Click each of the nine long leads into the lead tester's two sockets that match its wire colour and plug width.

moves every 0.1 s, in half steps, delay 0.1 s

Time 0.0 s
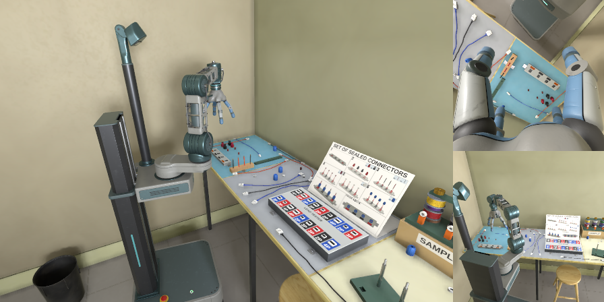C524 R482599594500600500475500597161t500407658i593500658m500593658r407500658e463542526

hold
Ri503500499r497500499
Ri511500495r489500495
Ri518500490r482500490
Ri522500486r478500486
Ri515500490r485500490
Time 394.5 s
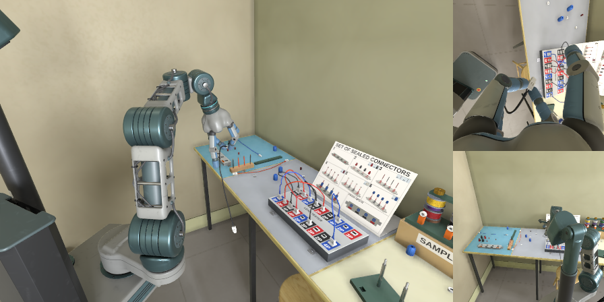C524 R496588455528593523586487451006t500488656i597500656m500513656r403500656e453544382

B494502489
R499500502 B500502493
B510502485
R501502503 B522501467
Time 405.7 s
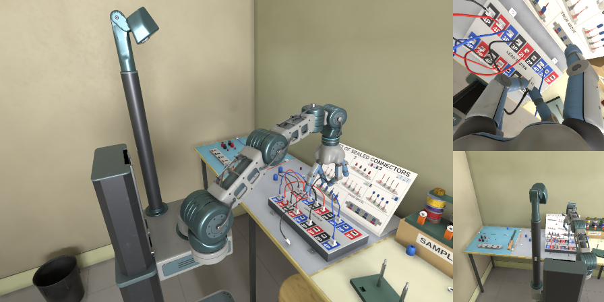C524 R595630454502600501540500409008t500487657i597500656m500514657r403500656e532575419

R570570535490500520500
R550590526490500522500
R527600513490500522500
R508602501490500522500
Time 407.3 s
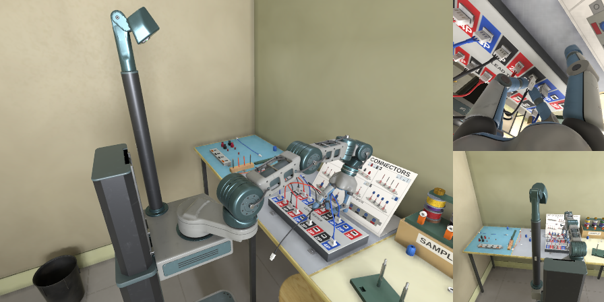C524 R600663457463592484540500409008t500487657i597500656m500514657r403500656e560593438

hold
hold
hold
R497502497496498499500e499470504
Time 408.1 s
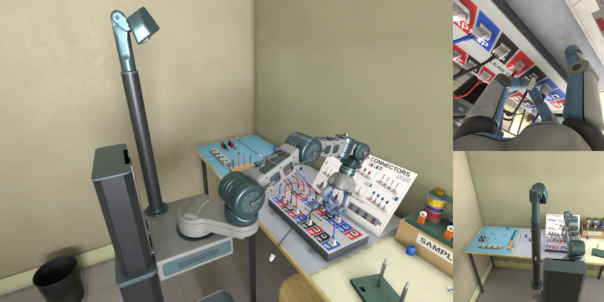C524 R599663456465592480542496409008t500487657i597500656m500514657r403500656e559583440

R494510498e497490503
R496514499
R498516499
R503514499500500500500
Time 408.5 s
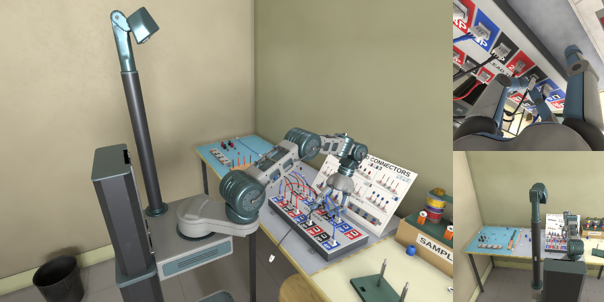C524 R599664456466592480542496409008t500487656i597500656m500514657r403500656e559582440

R506510500502500501500
R509508504502500501500
R511506504502500501500
R509506504502500501500
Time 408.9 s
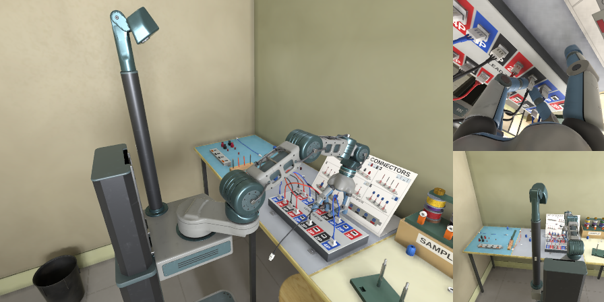C524 R600665457464592481542497409008t500487657i597500656m500514657r403500656e561584440

hold
hold
hold
hold
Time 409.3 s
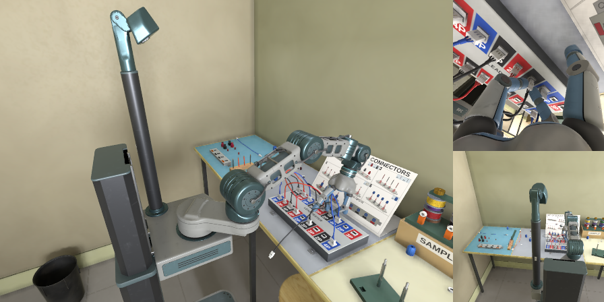C524 R600665457464592482542498409008t500487657i597500656m500514657r403500656e561584440

hold
Rt500510495i504500498m500483490r496500498
R501504503t500518489i505500497m500472481r495500498
R501510503t500521486i503500499m500467476r497500499
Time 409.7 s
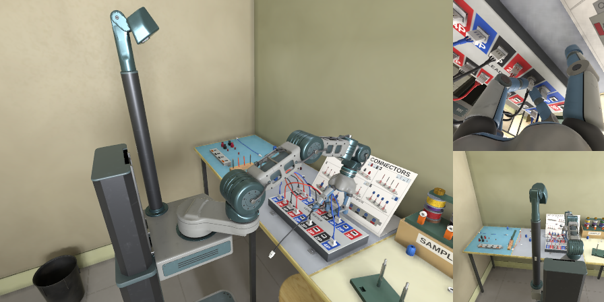C524 R600665457464592482541498409007t500488656i600500655m500513657r400500654e561584440

R502514501i499500500r501500501
R502520501i497500501
R502524501i497500501r503500501
hold
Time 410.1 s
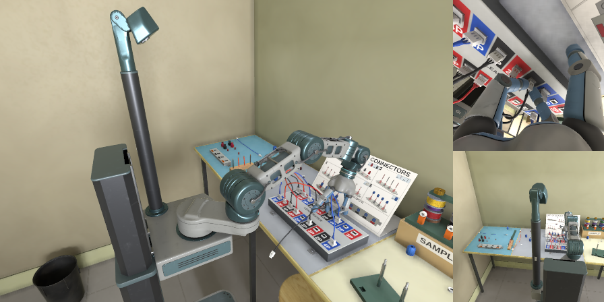C524 R600667457464592482541498409006t500488655i598500655m500513657r401500655e562585440

R500516500
hold
hold
R501508498503500493500
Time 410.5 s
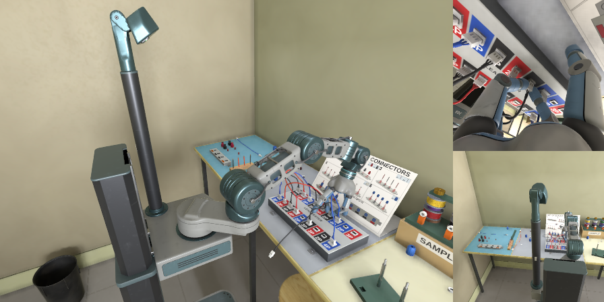C524 R600667457464592482541498409006t500488655i598500655m500513656r402500655e562585440

R499502497508500486500t500520488m500468477
R498502499509498482500t500514492i506500497m500476484r494500497
R498502499508498484500t500502498i517500490m500492495r483500490
R498502499506498489500t500494502i521500487m500505501r479500487
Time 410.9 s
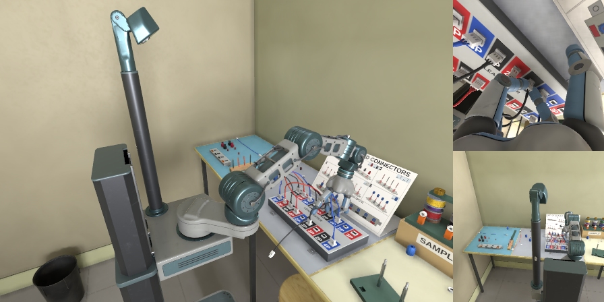C524 R600667457474596486541498409007t500488656i604500652m500513657r396500652e557578436

R498500499505498493500t500493502i519500487m500506501r481500487
R500492500504498495500t500493502i513500490m500507501r482500486
R504482501505500491500t500493502m500507501r482500485
R511468506508500486500t500494502i506500494m500507502r482500484
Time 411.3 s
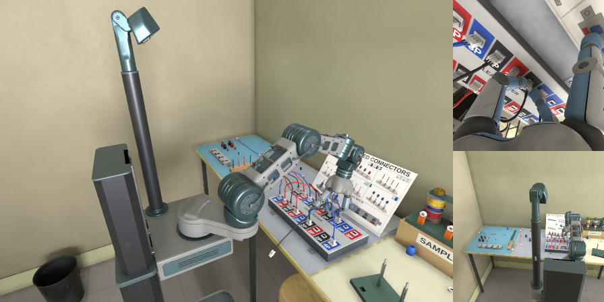C524 R601665458480597490541499409019t500481657i621500641m500518657r382500644e555575433

R520458510512500481500t500498501i503500497m500503501r485500485
R531450514514500475500t500501500m500499500r489500488
R542444518514500469500t500503499r495500495
R553438524515498467500r504500504
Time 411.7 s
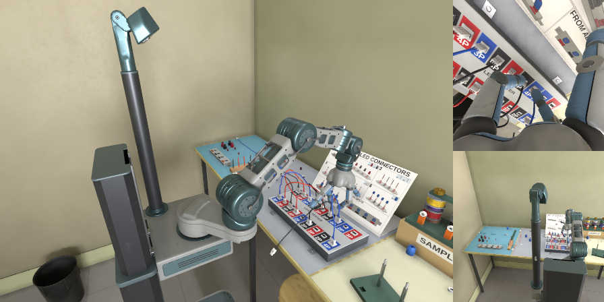C524 R608655461498600499541500409022t500480658i624500638m500520658r369500631e549568429

R558432526515498467500m500499500r506500506
R560426527513500471500r506500506
R557424526511500476500
R547420522507500488500
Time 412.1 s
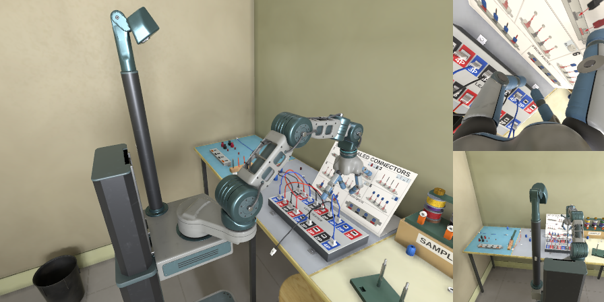C524 R621640467519598508541500409020t500481657i624500638m500520658r375500637e546564428

R535422515
R520428510498500506500
R509440505494500511500
R504466501
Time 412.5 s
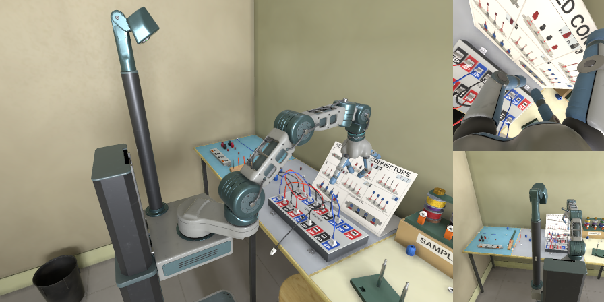C524 R626625469517598508541500409020t500481657i624500638m500520658r376500638e550564432

R502490501
hold
hold
R499500502
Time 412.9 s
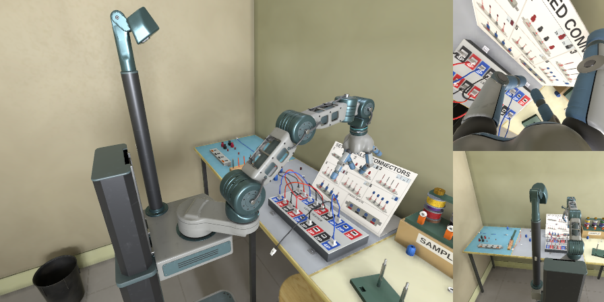C524 R626623469516599507541500409020t500481657i624500638m500520658r376500638e551564433

hold
hold
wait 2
R491500495499490502500t500499500e493482497
R478498490499476504500
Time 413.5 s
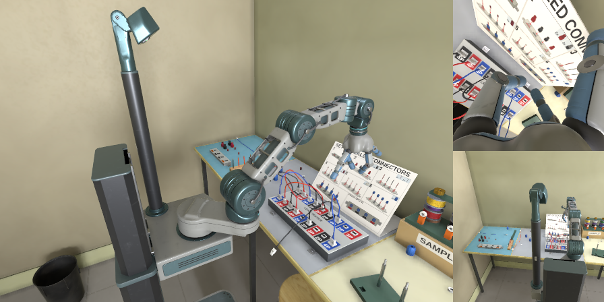C524 R625623468515599507543500410020t500481657i624500638m500520658r376500638e550563433

R465494485498462506500
R455494477495450507500
R445494470495434509500
R433492468493422508500
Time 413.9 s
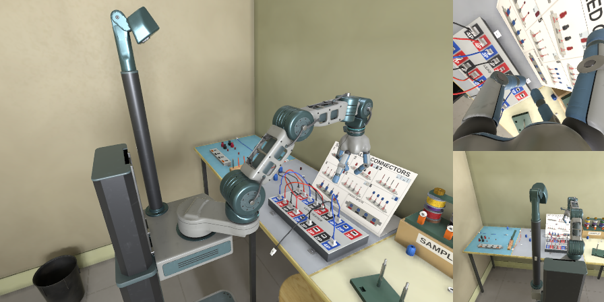C524 R616622464508599508573499431021t500480657i624500638m500520658r376500638e546559427

R425492465490416509500
R422492464488414508500e460488464
R421494466487412506500e453494467
R419494465488412504500
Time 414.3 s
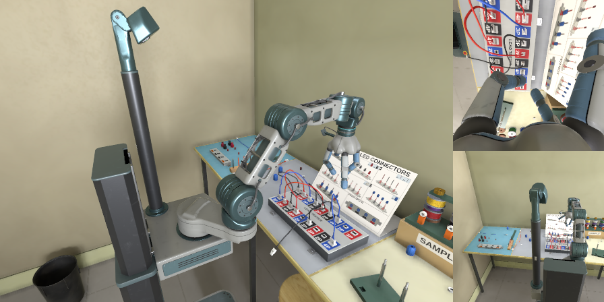C524 R600621457501600502599500487021t500480657i624500638m500520658r376500638e537556420

R418494467487412501500
R420496468487412499500
R419498465486412497500
R419500461487412495500
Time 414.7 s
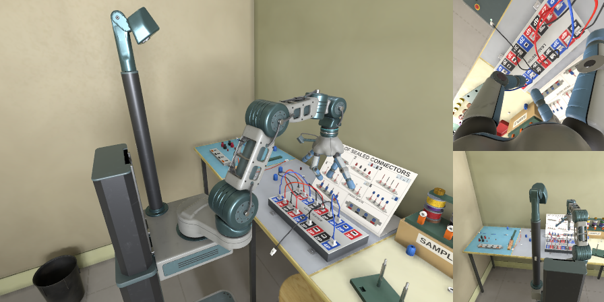C524 R583620450503600494587500550021t500480657i624500638m500520658r376500638e521549414

R418500462488412493500
R419500465490412492500
R418498462493412491500
R418498462493412489500
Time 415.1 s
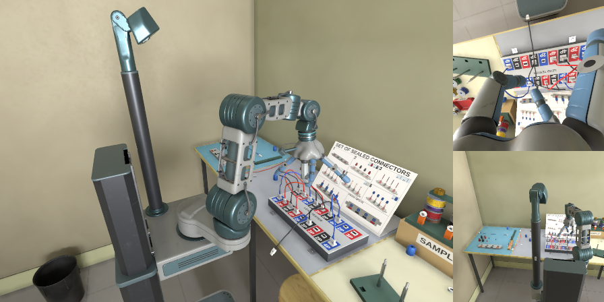C524 R566620442515599493539501592021t500480657i624500638m500520658r376500638e503543401

R419500461495412490500
R421504461498412489500
R421514459502414490500
R423534460504416491500e404510421
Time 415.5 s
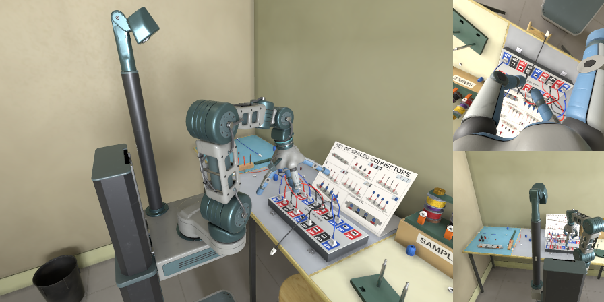C524 R549621434526597505476502597021t500480657i624500638m500520658r376500638e484543380

R439574470502434494500e426502463
R457610479503456497500e462492509
R476630489503474499500e500486545
R486632492502484501500e529492565
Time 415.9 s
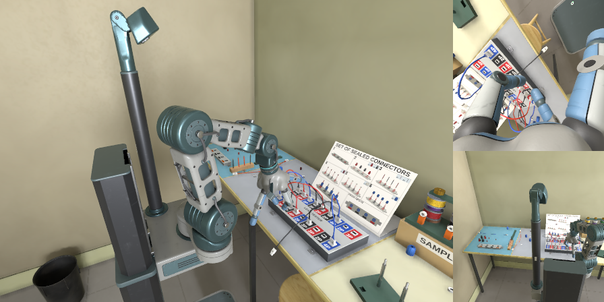C524 R540641429526595516442502582021t500480657i624500638m500520658r376500638e475542379

R488624493502488501500e547504569
R491612495503490499500e551516562
R493592495503494499500e545524549
R495572496502496501500e542526537
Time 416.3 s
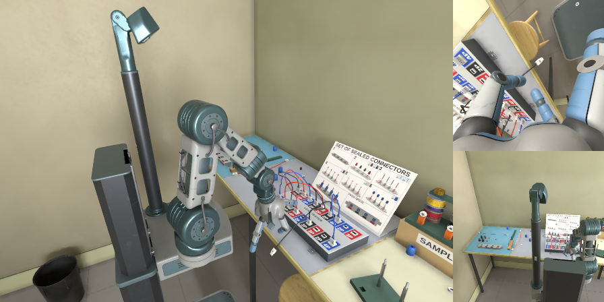C524 R537665428525595519436502576021t500480657i624500638m500520658r376500638e485545392

R497550497
R499532497500498500500
R499516497
hold
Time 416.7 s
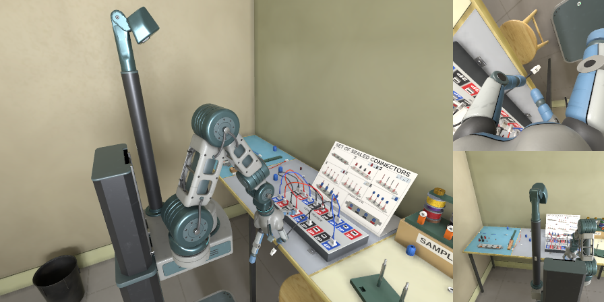C524 R537672428524595519434502575021t500480657i624500638m500520658r376500638e490548396

hold
hold
hold
R502510501
R502520501
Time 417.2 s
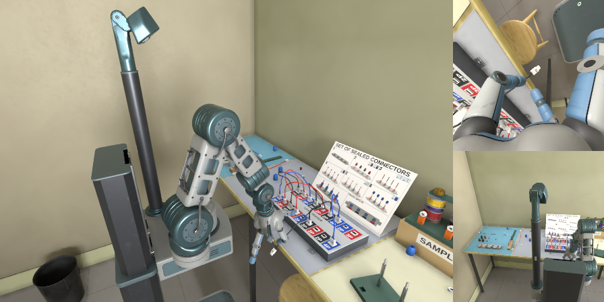C524 R536673428524595519434502575021t500480657i624500638m500520658r376500638e491548396

R502528501
R500532500
R502536501
R502536501
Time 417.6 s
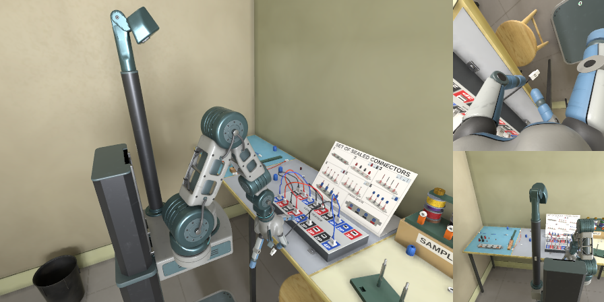C524 R537680428524595519434502575021t500480657i624500638m500520658r376500638e497552400

R500532500
R501526498500502500500
R501520498
R500514500
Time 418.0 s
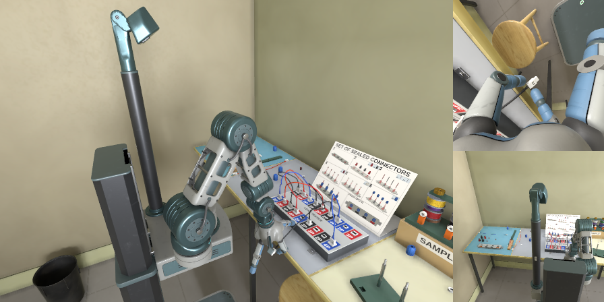C524 R537686428524595519435501576021t500480657i624500638m500520658r376500638e502555403

hold
hold
hold
Rt500505500m500495500
hold
